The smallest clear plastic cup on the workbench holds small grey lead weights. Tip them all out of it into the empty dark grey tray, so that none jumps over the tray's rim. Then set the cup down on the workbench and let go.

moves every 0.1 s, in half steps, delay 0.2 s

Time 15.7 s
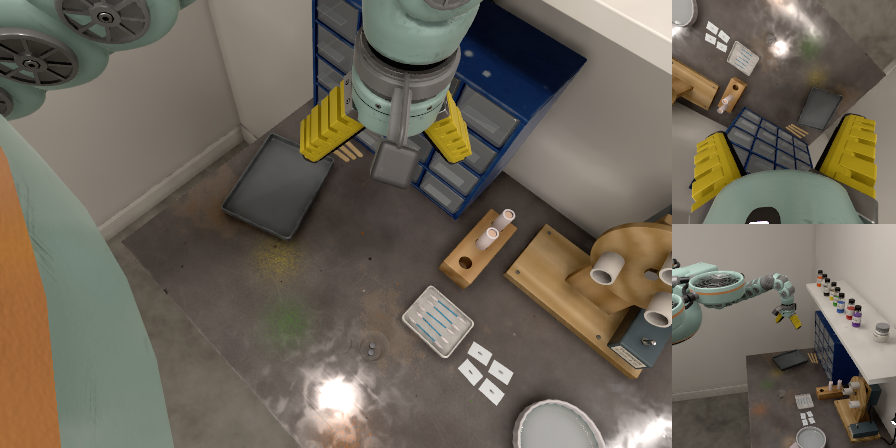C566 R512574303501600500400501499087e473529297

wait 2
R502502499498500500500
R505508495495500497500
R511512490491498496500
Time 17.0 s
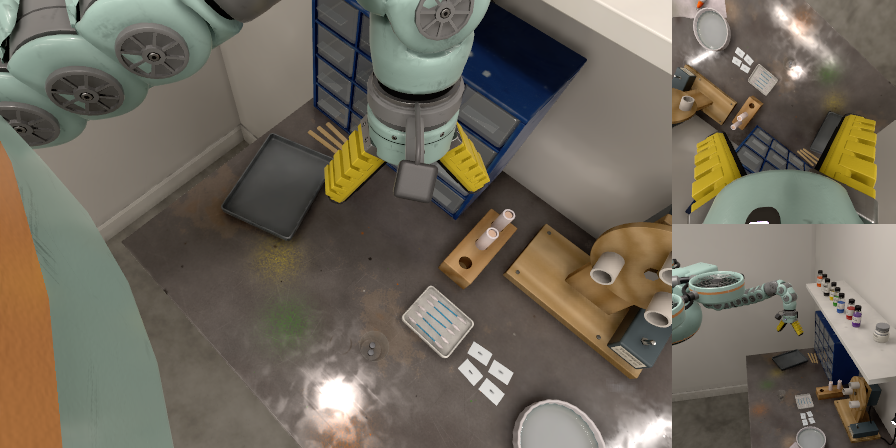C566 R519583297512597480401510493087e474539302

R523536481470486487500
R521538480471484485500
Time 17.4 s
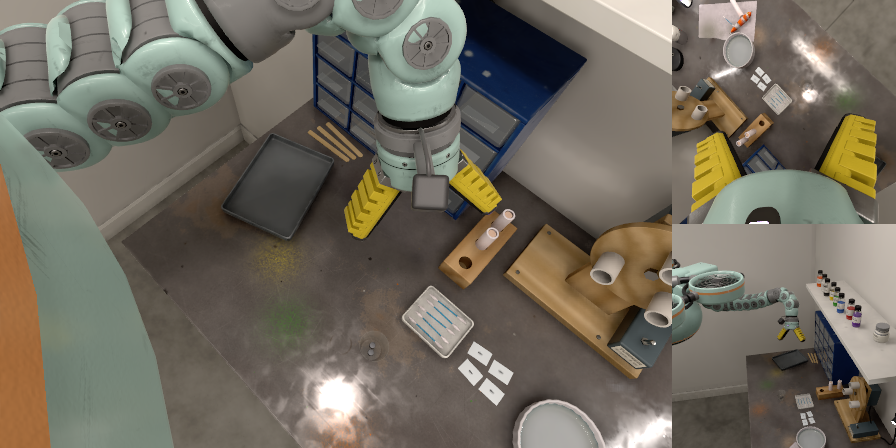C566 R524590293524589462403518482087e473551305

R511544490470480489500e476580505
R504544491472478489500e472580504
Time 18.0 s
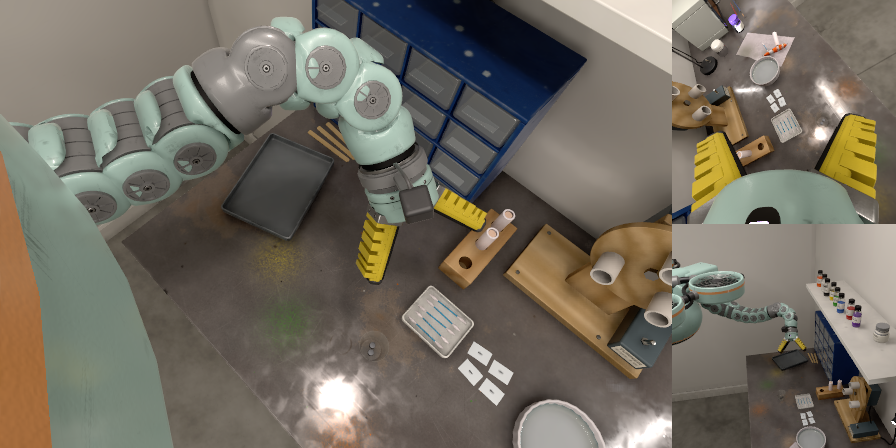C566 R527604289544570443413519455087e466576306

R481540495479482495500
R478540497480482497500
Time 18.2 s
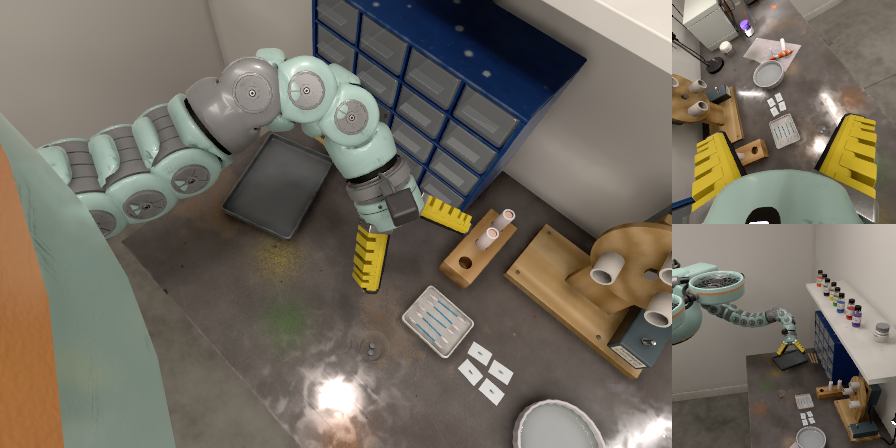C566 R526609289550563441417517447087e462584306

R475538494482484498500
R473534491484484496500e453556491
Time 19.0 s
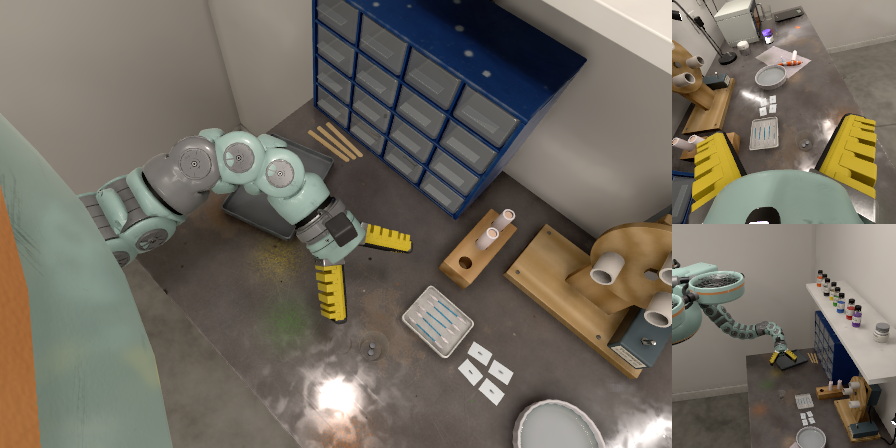C566 R515623285565546440431504428087e444607300

R483512492494496501500
R489508493
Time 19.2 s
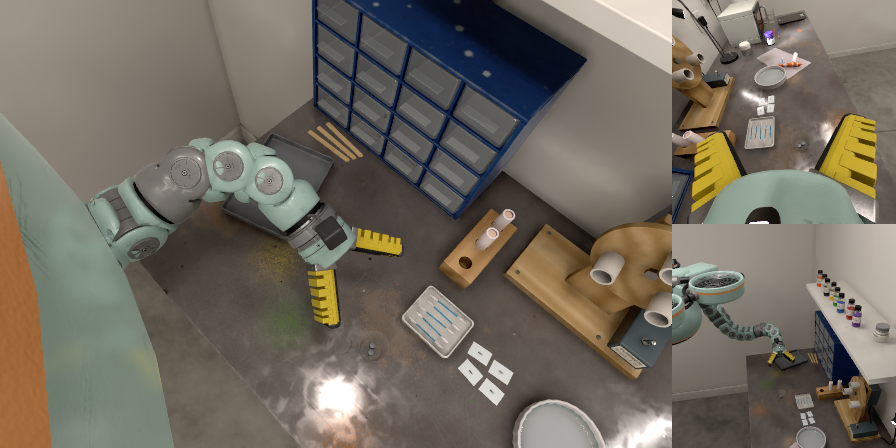C566 R513625284567544440432503426087e441609298

R493504496496498501500
R496500499
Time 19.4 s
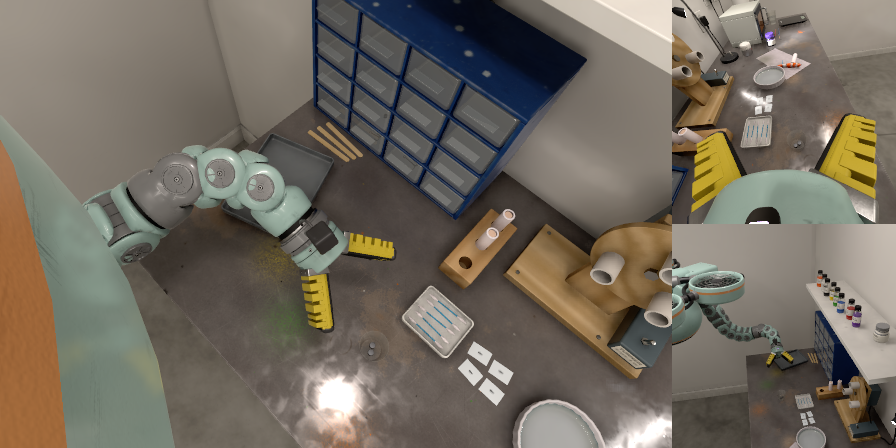C566 R511626283568543440434501425087e438611298

R498500500
hold
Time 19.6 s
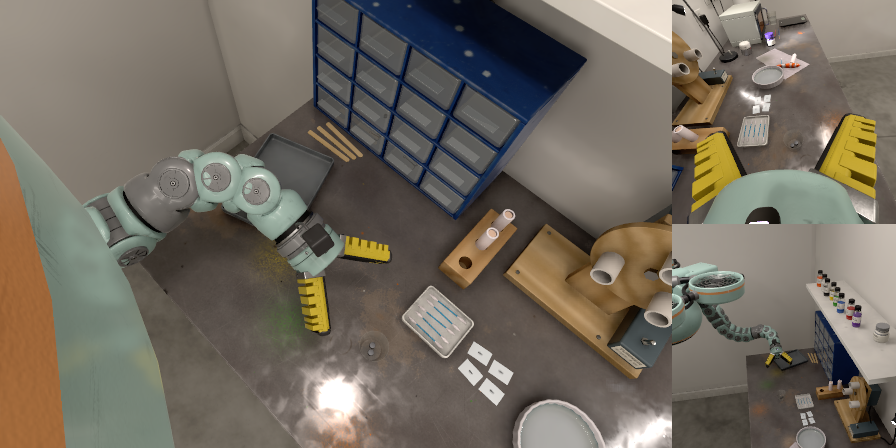C566 R510627282568542440434500425087e437612298

hold
hold
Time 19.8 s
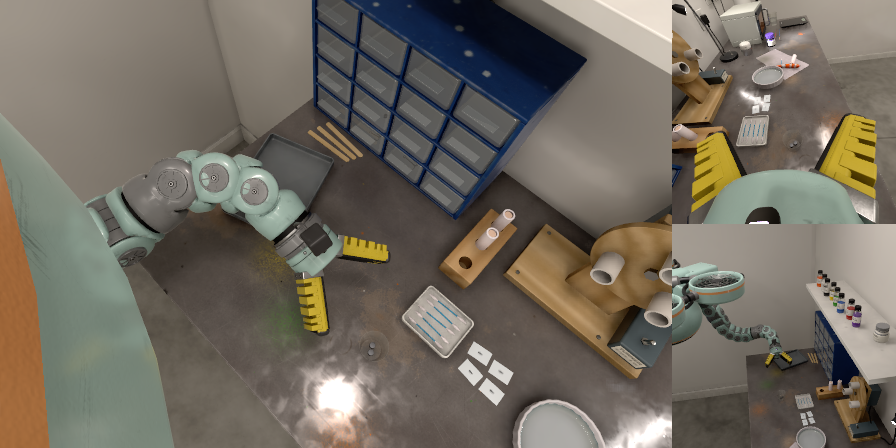C566 R510627282568542440434499425087e437612297

R500504500
R500512500e500512502
R500526500e500526502
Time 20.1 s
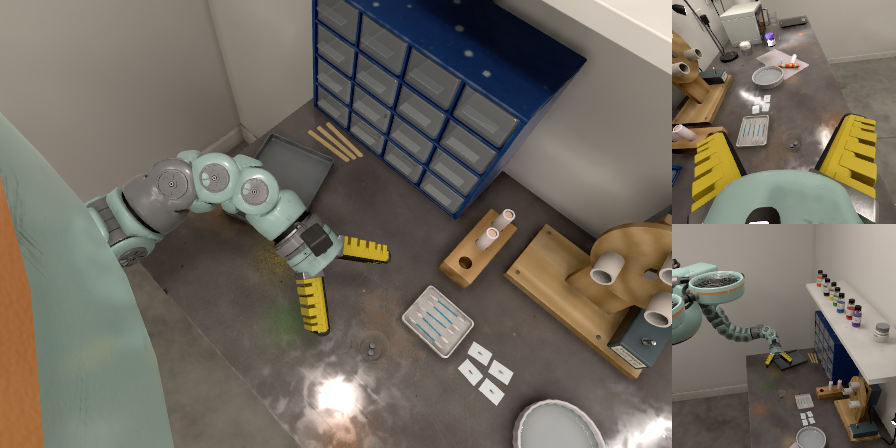C566 R510627282568542440434499425087e437612297

R500540500e500538500
R500550498e500544498
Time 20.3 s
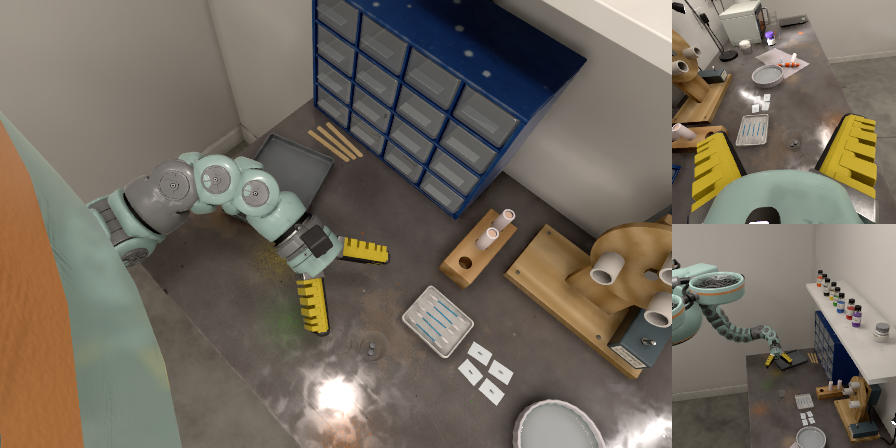C566 R510630282568542440434500425087e437615298

R500550500e498544500
R500544500e500542500
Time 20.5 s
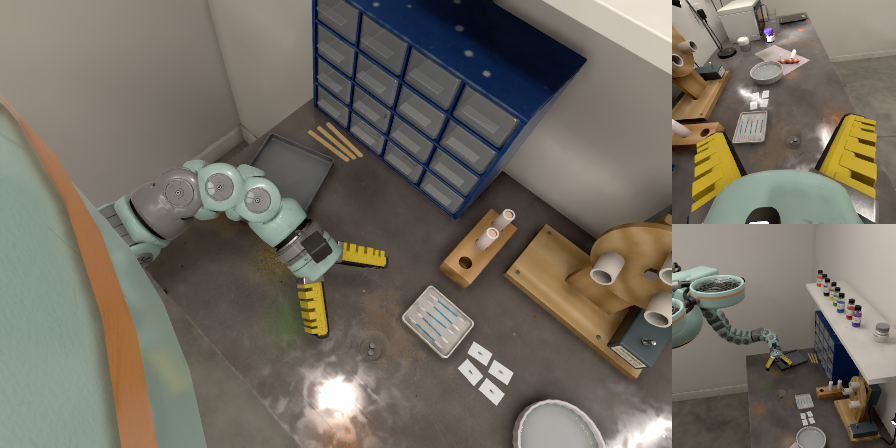C566 R510636282568542440434500425087e437619297

R500538500e500540500
R500538500e500540500
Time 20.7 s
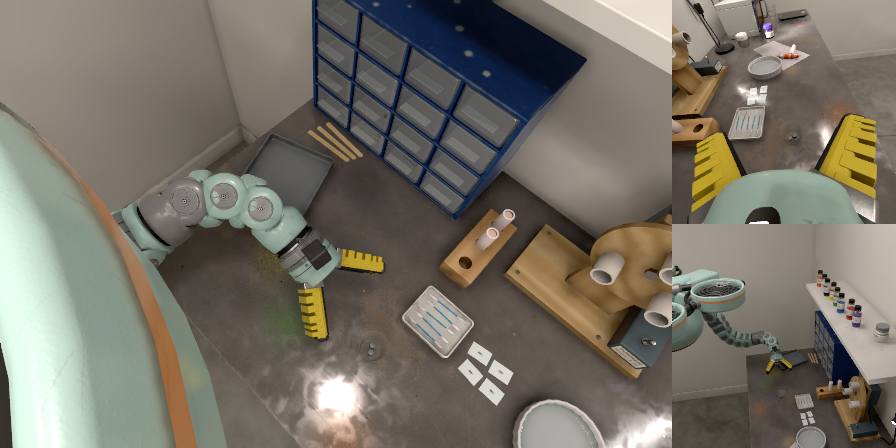C566 R510640282568542440434500425087e437624297

R500542500e500542500
R500542500e500542500
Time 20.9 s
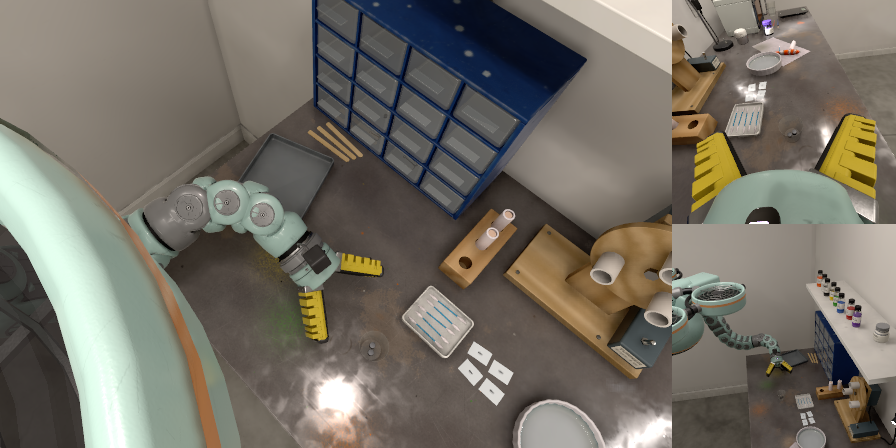C566 R510645282568542440434500425087e437628297

R500540500e500540500
R500538500e500540500
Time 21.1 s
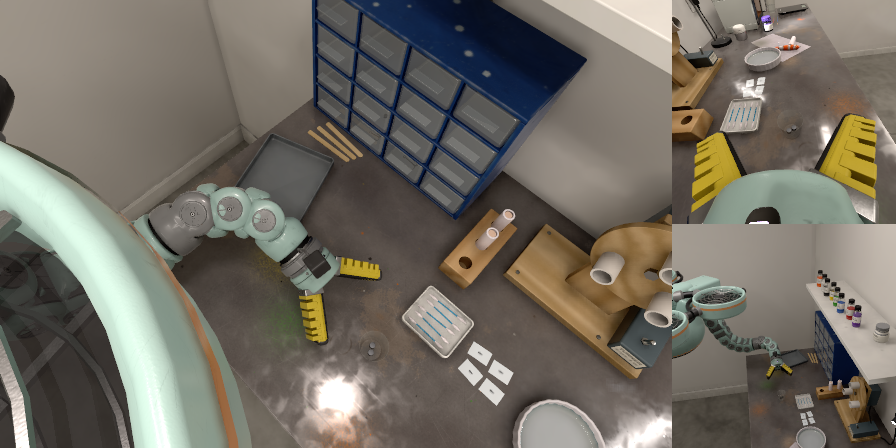C566 R510648282568542440434500425087e437631297

R500536500e500540500
R500526500e501536502
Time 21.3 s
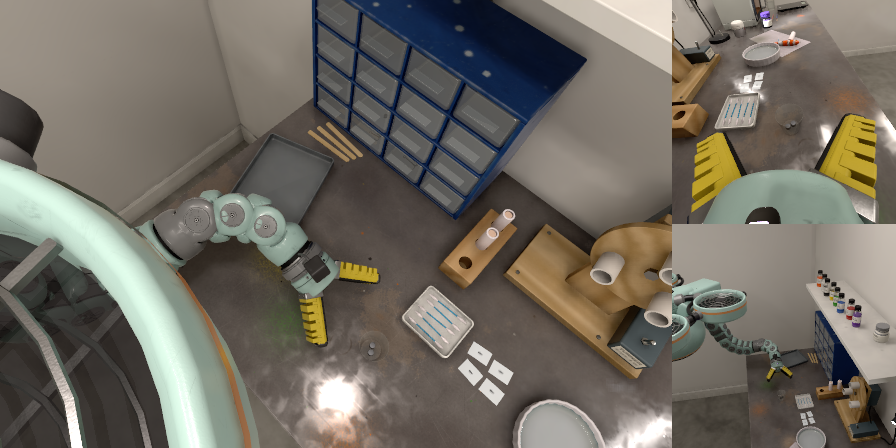C566 R510653282568542440434500425087e437635297

R500512500
hold
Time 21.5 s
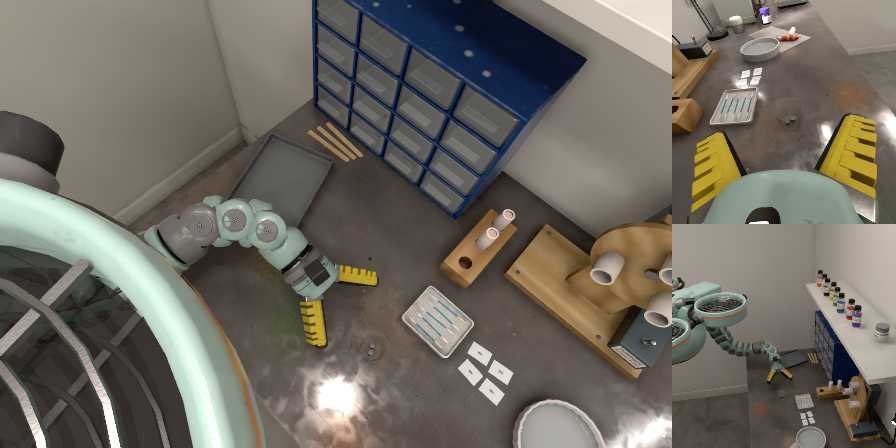C566 R510656282568542440434499425087e437639297

hold
hold
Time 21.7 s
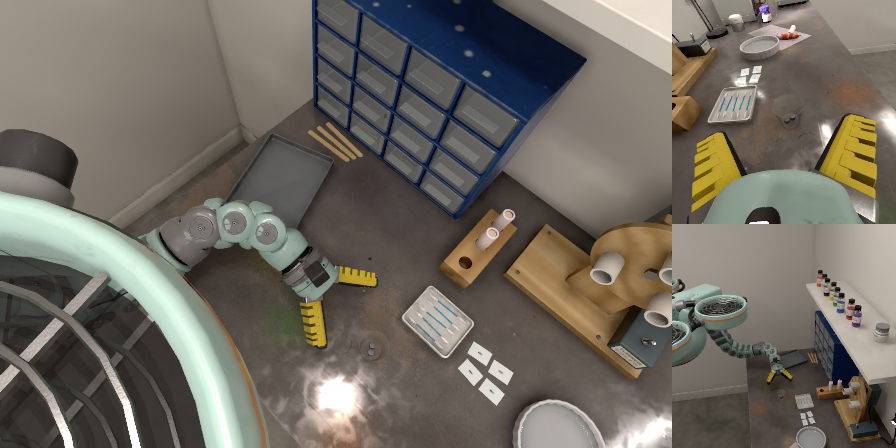C566 R510657282568542440434500425087e437642298

hold
hold
hold
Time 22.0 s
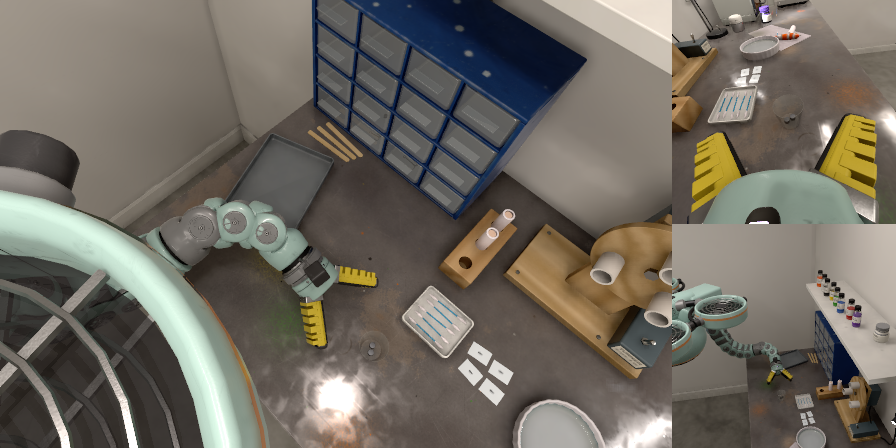C566 R510657282568542440434500425087e437642298

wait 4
R509508490500500500479
R517518479
R529526466502500499500
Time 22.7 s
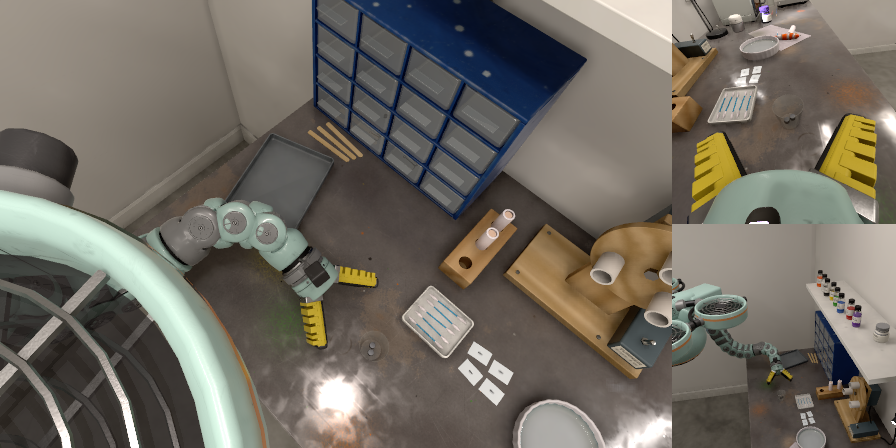C566 R510657282568542440434500425087e437642298

R534534463
R534534463
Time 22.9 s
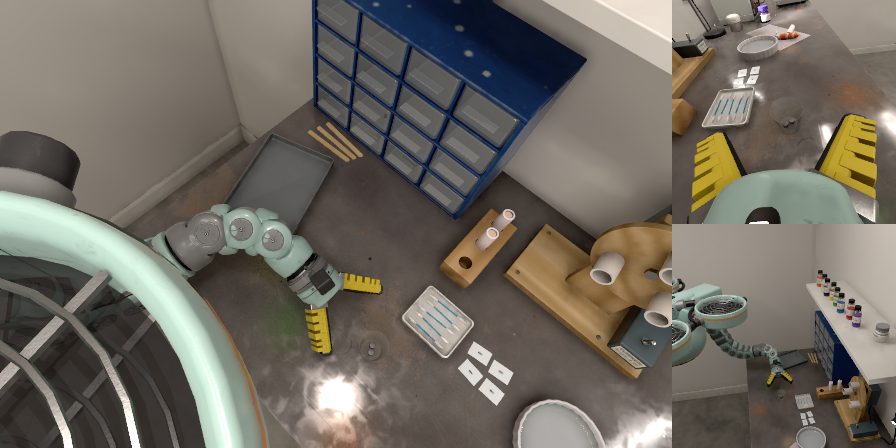C566 R513659279568542440434500425087e438642296

R530530470502500500473
R520522478
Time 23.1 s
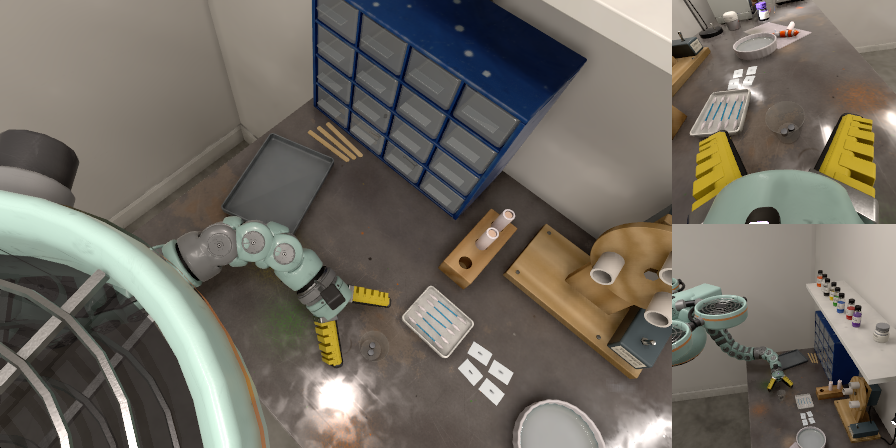C566 R518664274568542440434501425079e443643292

R511512488
hold
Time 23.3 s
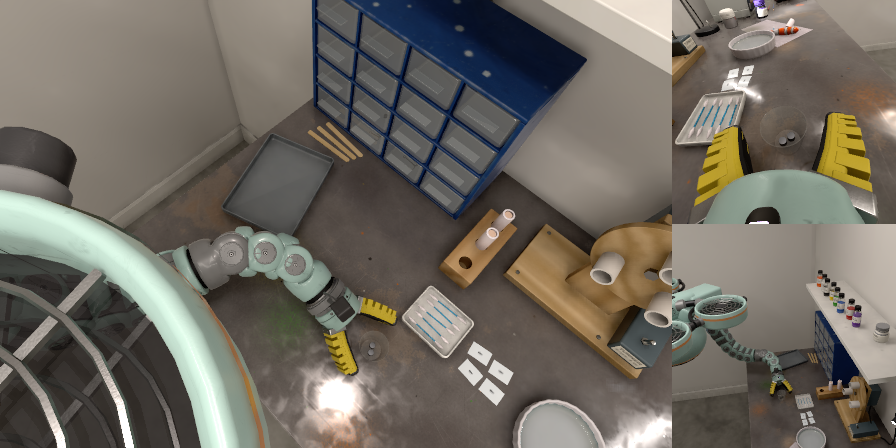C566 R520666272568542440433501425068e444643291

hold
R500500500500500500479
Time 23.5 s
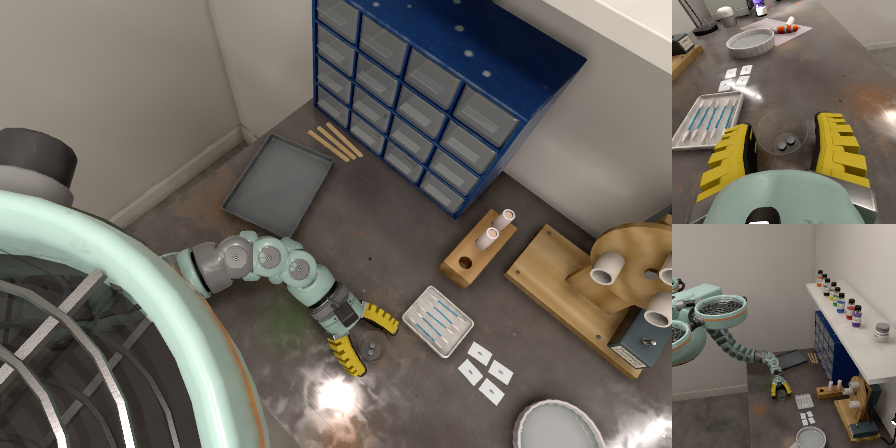C566 R521667271568542440434501425059e445643290

hold
hold
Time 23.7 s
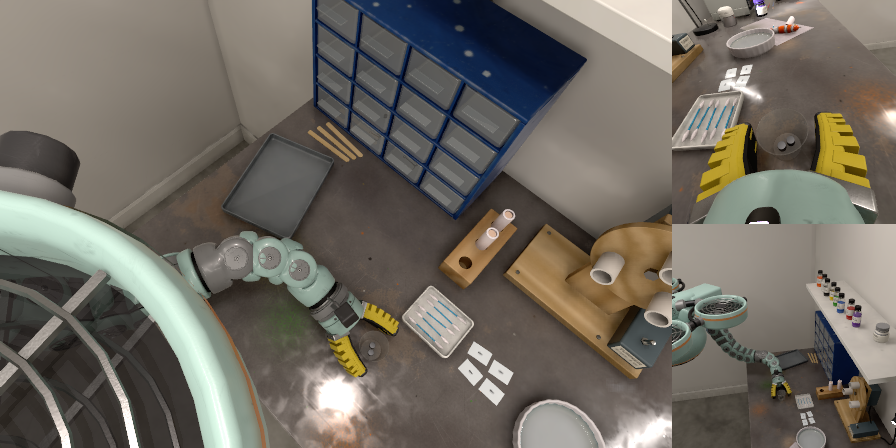C566 R521667271568542440434501425058e445643290

hold
hold
